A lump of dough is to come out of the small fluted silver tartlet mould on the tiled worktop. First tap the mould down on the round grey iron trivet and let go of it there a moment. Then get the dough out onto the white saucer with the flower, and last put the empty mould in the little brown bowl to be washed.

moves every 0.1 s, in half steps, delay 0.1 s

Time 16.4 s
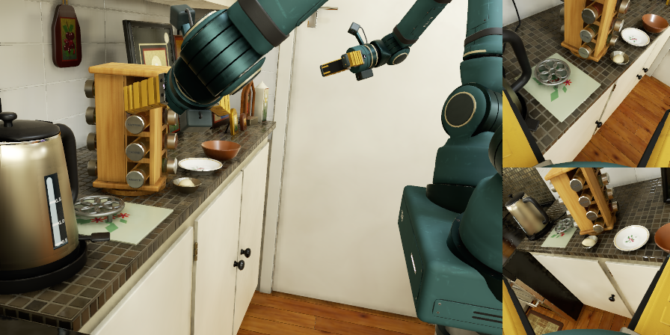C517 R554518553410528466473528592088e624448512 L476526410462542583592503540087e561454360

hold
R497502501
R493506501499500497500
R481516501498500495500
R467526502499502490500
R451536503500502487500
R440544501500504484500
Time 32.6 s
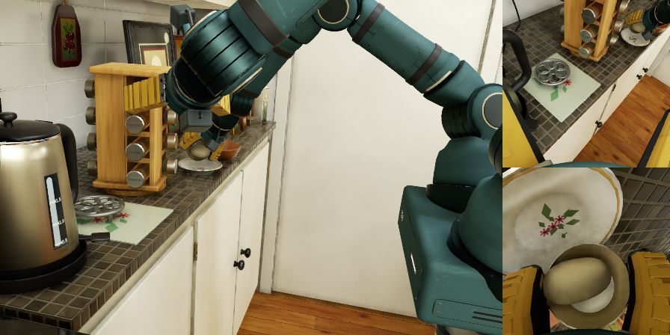C517 R469578546451576542414463466060e543483490 L476526410462542583592503540087e561454360

R496504500527476492500
R496504498527476492500
R497504501529476493500
R497504501528476495500
R499504502529476497500
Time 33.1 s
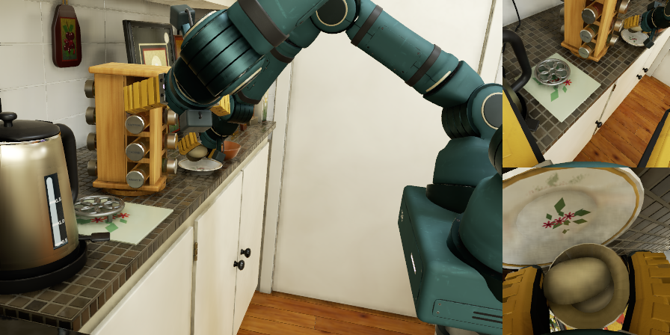C517 R468579546446569548422481441060e542484490 L476526410462542583592503540087e561454360

R499504502529478502500
R500504500528480506500
R501504498527482508500
R500502500522486510500
R498500499517490511500
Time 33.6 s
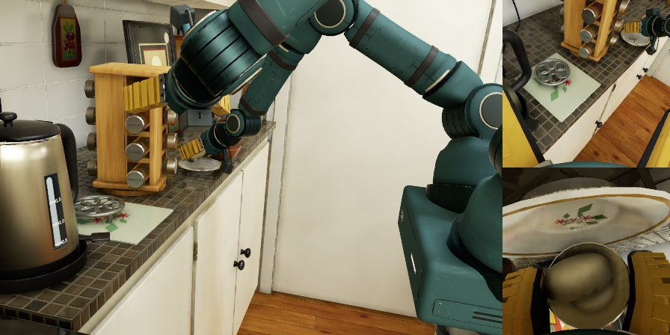C517 R468580547435554553435497424060e542486493 L476526410462542583592503540087e561454360

R500500500
R502502501503498504500
R500500500
hold
hold
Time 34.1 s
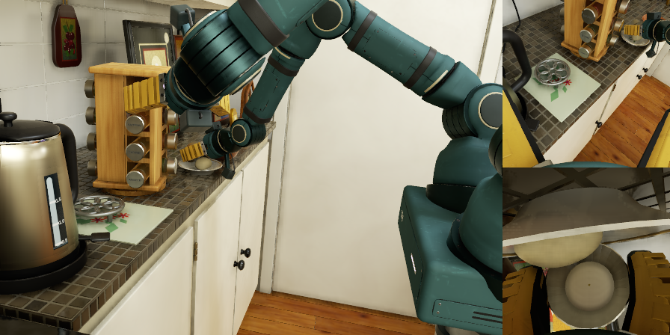C517 R468581547430546554439500421060e541487495 L476526410462542583592503540087e561454360

hold
R499484502493504492500
R501468503485506485500
R502458505478508481500
R505462512476508478500
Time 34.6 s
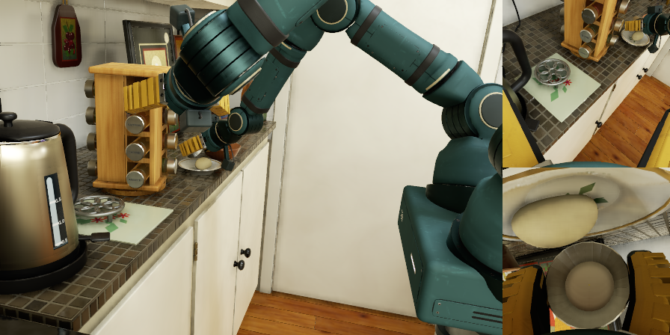C517 R468576547435555552437499422060e543484494 L476526410463542583592503540087e561454360

R507468520474510477500
R511474526472510476500
R517484532472510476500
R518490535475508475500
R518496537475508475500
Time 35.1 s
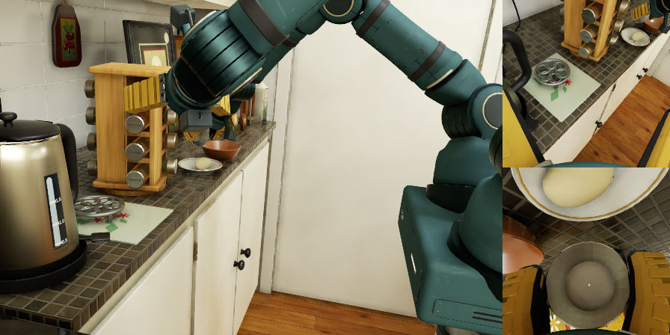C517 R471569554455580539429495429060e545480492 L476526410462542583592503540087e561454360

R518498537474510477500
R519500536474510477500
R520498538472510476500
R518498537472508476500
R518498537474508477500
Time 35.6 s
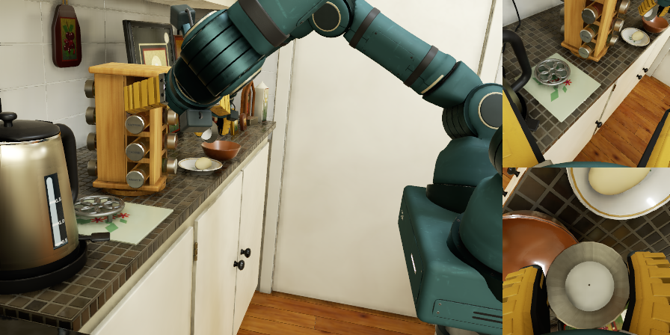C517 R476568564477595520422495437060e543487501 L476526410462542583592503540087e561454360

R519500536474510477500
R519500536474510477500
R519504536474508477500
R518508535476508478500
R515512531480508482500
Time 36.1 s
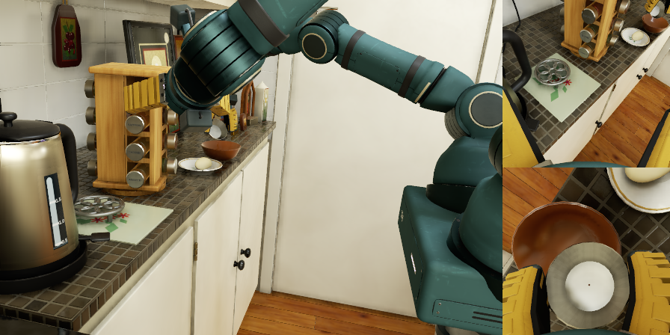C517 R481569574499600498417498445060e542504518 L476526410462542583592503540087e561454360

R512514525484504487500
R507508513490502493500
hold
hold
hold
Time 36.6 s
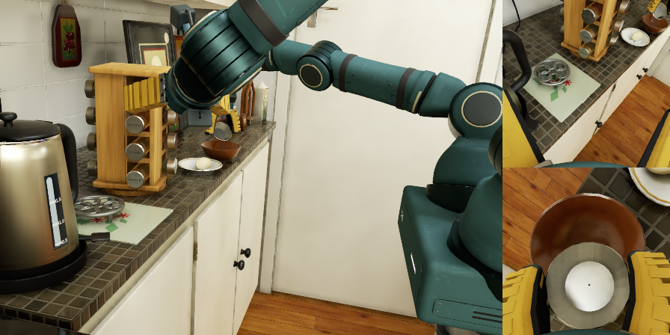C517 R483571577506599491415500447060e543516526 L476526410462542583592503540087e561454360

R500500500
hold
R501508498
R500526496
R499536497
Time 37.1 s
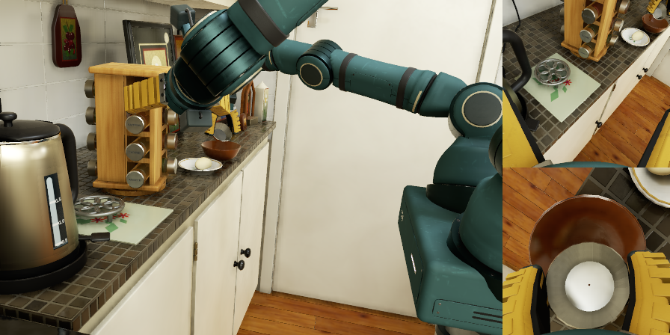C517 R483572577505599491415500447060e543516526 L476526410462542583592503540087e561454360

R501534498
R502526501
R500518500
R500512500
hold
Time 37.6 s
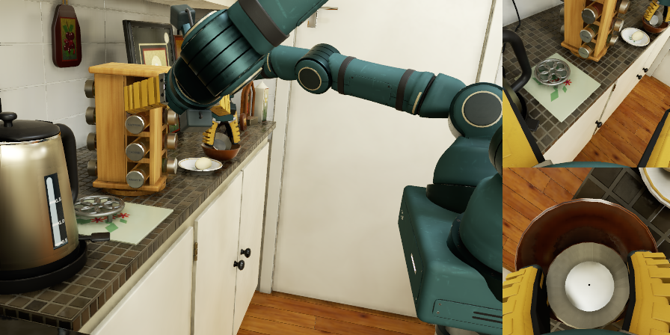C517 R483579577505599491415500447060e542518525 L476526410462542583592503540087e561454360

hold
hold
R500500500500500500510
R500500500500500500504
hold
R500500500
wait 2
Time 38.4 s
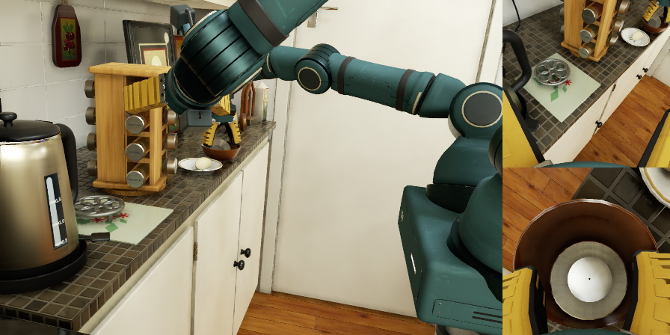C517 R483580577505599491415500447065e542518525 L476526410462542583592503540087e561454360

R501484498504500502508
R505454496506500506500
R511434492509500512523e502404455
R518434487513500518500
R524440481517500523500
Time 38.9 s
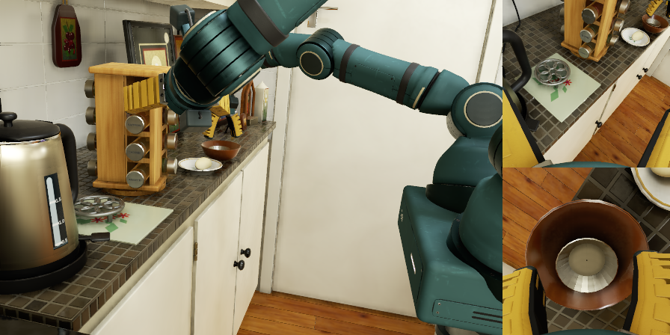C517 R484572576501600495415498447065e542506520 L476526410463542583592503540087e561454360

R535442473518500526500
R545448468520500527500
R547458469519500524500
R543466471516500520500
R526482482509500512500
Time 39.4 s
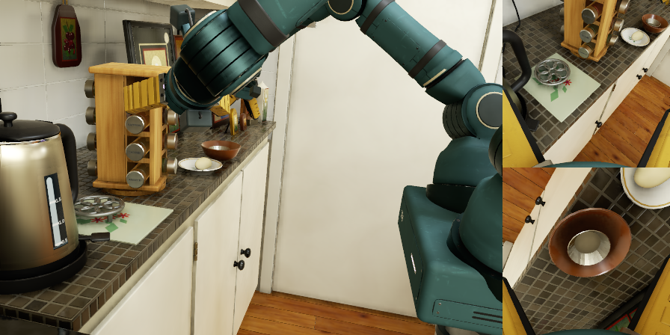C517 R493557569477597511417487445088e554474505 L476526410463542583592503540087e560454360

R510494494
hold
hold
R500500500
hold
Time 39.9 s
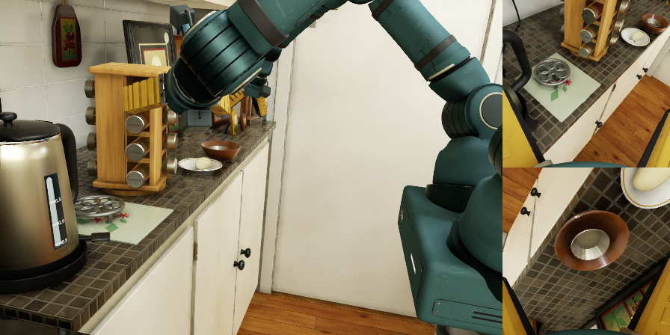C517 R497555567472595515418485445088e559468503 L476526410463542583592503540087e561454360

hold
hold
hold
hold
hold
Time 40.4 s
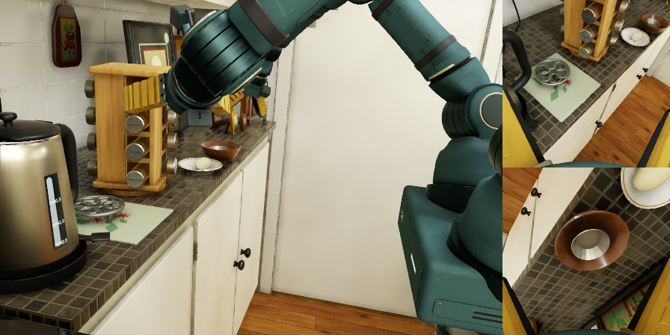C517 R497555567472595515418485445088e559468503 L476526410462542583592503540087e561454360

hold
hold
hold
hold
hold
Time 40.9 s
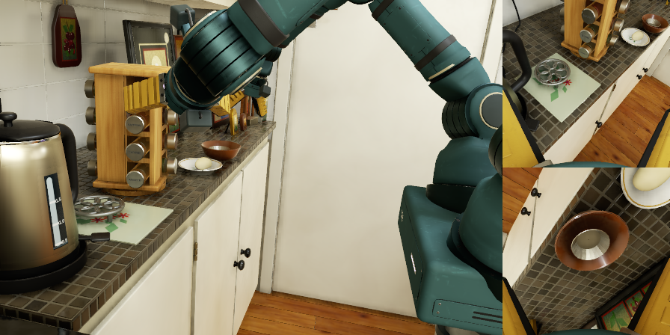C517 R497555567472595515418485445088e559468503 L476526410462542583592503540087e561454360

done
